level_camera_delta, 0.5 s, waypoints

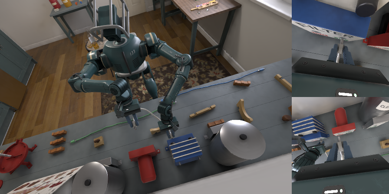R -170 588 250, 10 90 -42, -97 0 -22, 19. L 4 818 252, 10 91 -41, -97 0 -24, 19. Base. Camera 880, -15 82 56, 98 19 0

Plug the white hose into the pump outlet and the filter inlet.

R500500500500500500481 L503500486500500500481 B500500500
